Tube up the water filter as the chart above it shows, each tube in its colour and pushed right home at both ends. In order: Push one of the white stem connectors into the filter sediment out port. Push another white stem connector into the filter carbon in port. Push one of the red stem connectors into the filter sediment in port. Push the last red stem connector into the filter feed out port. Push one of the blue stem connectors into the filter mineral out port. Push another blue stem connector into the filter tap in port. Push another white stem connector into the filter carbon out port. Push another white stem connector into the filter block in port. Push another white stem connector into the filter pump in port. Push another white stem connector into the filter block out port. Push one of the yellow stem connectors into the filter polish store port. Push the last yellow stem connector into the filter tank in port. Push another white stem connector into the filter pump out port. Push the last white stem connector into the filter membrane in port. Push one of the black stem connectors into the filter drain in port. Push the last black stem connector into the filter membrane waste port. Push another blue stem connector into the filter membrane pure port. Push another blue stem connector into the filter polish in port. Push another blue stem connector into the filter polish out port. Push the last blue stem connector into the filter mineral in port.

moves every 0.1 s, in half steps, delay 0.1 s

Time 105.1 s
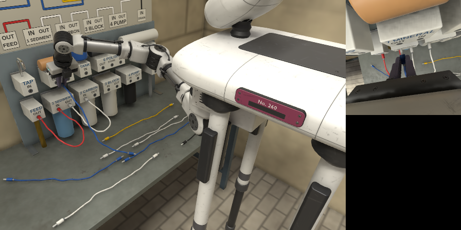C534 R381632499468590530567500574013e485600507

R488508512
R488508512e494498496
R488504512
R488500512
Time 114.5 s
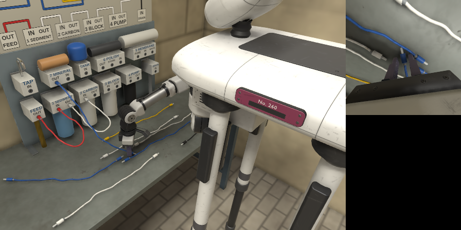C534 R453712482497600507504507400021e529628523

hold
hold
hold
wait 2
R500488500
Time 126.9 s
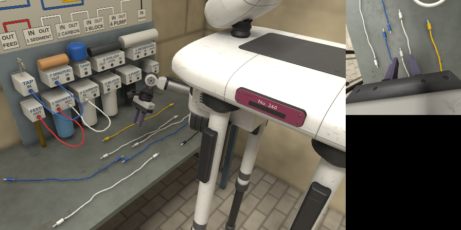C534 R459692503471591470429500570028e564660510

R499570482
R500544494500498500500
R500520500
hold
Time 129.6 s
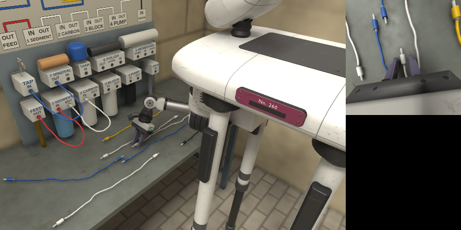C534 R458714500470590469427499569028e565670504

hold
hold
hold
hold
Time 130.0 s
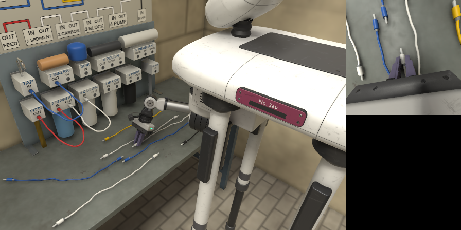C534 R459714500470590469427500568012e565670504

hold
R498492502
R498474500
R496442496500504500500
R492414492500512500500
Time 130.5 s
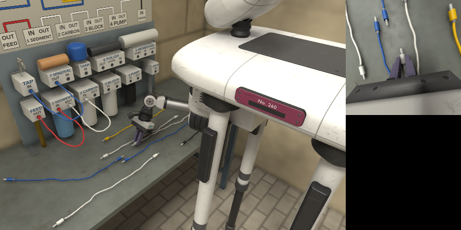C534 R458710500470590469427500569012e565669505

R487394482498524500500e493462524
R479386473498536500500e489458528
R473382465500546500500e479454531
R469380463500554500500e467448535
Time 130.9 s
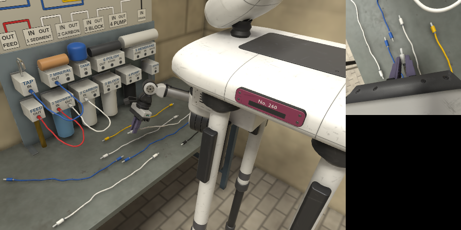C534 R455688495464590476443500582012e563662509

R467378463500558502500e455436539
R465380469498562502500e439422540
R458386485498568500500e429408542
R454400509500574500500e425402536
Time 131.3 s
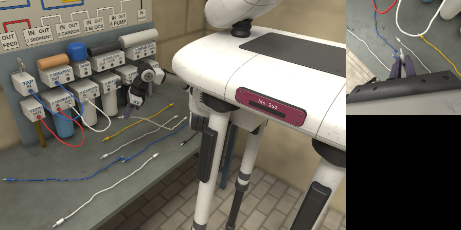C534 R447659488457590496490500599012e550643520

R450434548500576502500e441420522
R451470587500574502500
R457506611500564502500
R462528617500554502500
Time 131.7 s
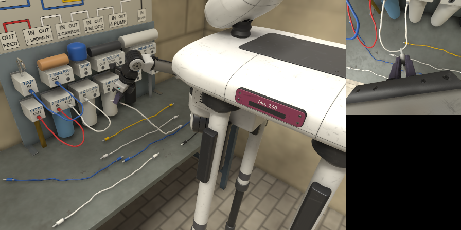C534 R438651501459590516536500593012e541631523

R462540615500544500500e480504501
R459540609502538500500e470502501
R453536599502528500500e460504501
R451532583502518500500e460506501
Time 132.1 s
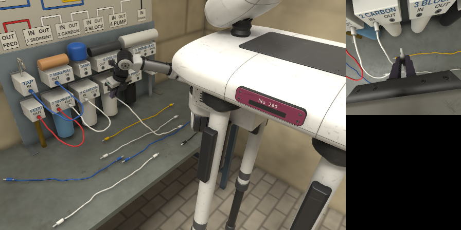C534 R429658524466590528563500578012e536631523

R460524559e468502501
R473514535500502500500
R486506516500500500500
hold
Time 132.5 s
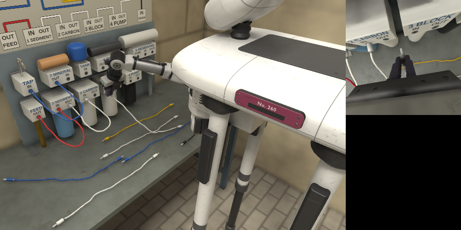C534 R421662535468590530567500574012e528632523

hold
hold
hold
hold
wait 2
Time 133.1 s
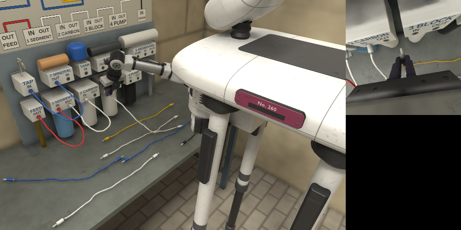C534 R421662535467590530567500574012e528632523

hold
R492504496
R480506491
R464508487
R454510485
R458510485
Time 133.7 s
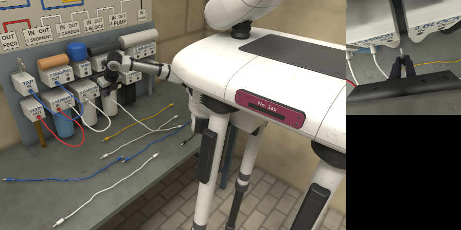C534 R417663533467590530567500574012e524632523

R472508489
R482506499
R486506508
R488508512
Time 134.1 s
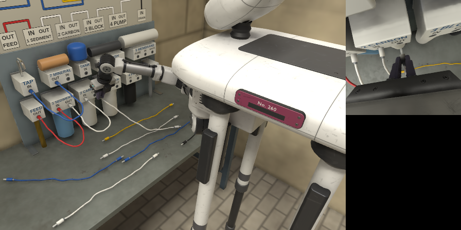C534 R410665531467590530567500574012e517633522

R488508514
R488504514e488496498
R488500512e490494498
R492500508500502502500e496492500
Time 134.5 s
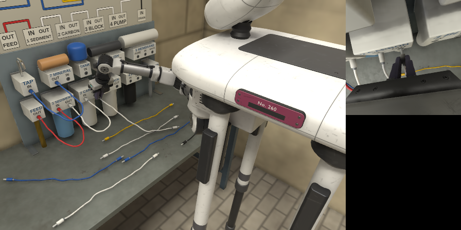C534 R407666534468590530567500574012e515633522

Re498500500
hold
hold
hold
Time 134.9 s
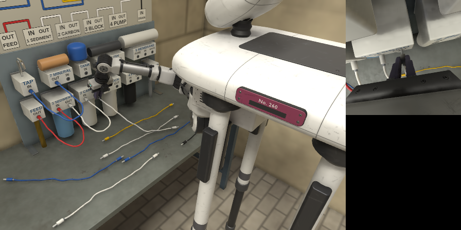C534 R407666534468590530568500574012e515633522

hold
hold
R498500502496500496500
R498498502494500494500
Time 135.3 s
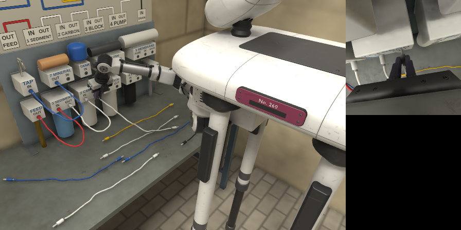C534 R407666534468590530568500574012e515633522

R492498508496500496500
R484500515
R481500517500500500500
R481500517
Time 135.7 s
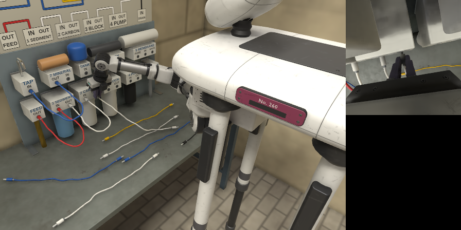C534 R406666535471592526568500574012e511631521

R481502517
R488502512
R494502506
R500502500
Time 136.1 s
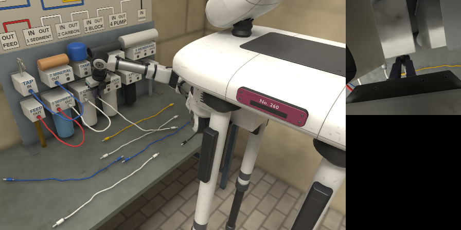C534 R405666536473593525568500574012e509631520

hold
R500502500
hold
hold
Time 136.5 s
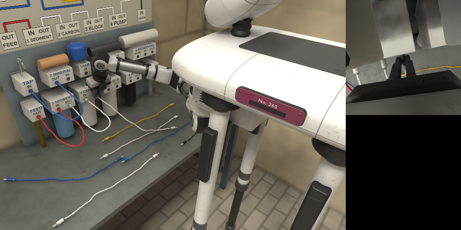C534 R405666536470592527568500574012e511632521

hold
hold
hold
R500500500500500500516
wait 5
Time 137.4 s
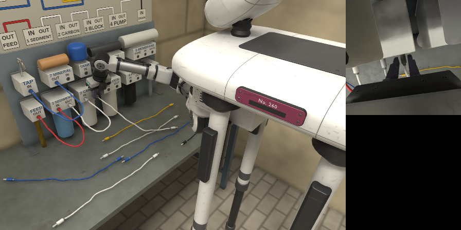C534 R405666536470592527568500574028e511632521

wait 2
R504494496
R512484490e512486504
R529470483500506500500
R549466478500514500500
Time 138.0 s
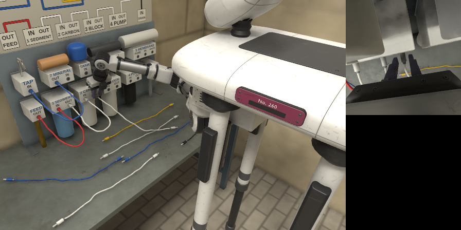C534 R407664535471592527568500573028e513630522

R577488482500536500500
R600522495500558500500
R612544503500570500500e562524504
R616552506500574500500e564508502
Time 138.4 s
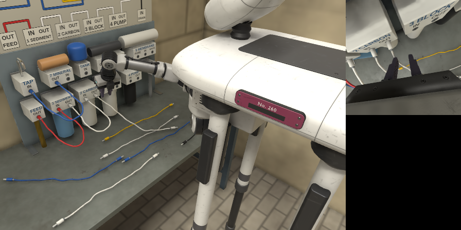C534 R421662532477592533584501555028e522631523

R616552504502576500500e568478502
R618550506502576498500e566448502
R618546508500576498500
R620544508500576500500
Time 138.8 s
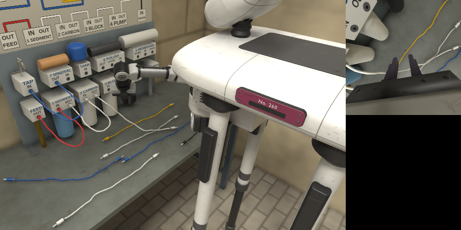C534 R446673533498591541600501504028e536628523

R620542506500576500500
R622538506500576498500
R622536506500576498500
R620536506500574498500
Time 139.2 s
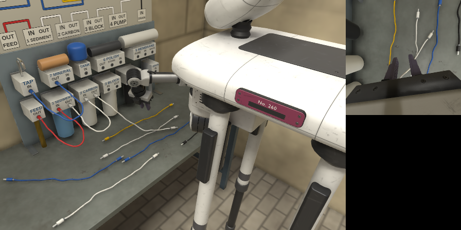C534 R475682535522591535583501445028e554636520

R618538506500572498500
R608544505500566498500
R584560505500552498500e546380493
R556570504500536498500
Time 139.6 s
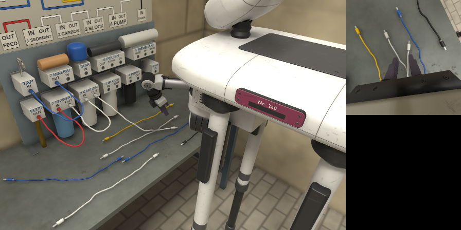C534 R496690536536591522550501414028e565643515

R538560503500522500500
R514546500498508502500e498472502
R500520502
hold
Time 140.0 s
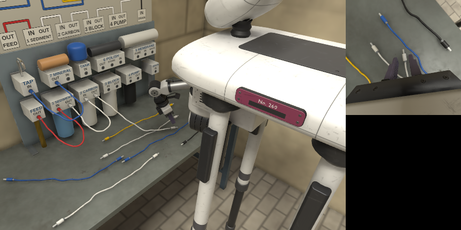C534 R504702537539591515535500406028e568627516

hold
hold
hold
hold
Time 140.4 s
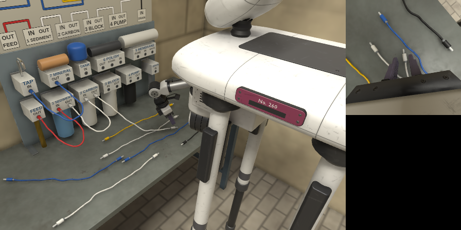C534 R504703537539591515535500406028e567625516

hold
R502508500500502500500
R502518500500504500500
R502534498500504502500
R502544498500504502500
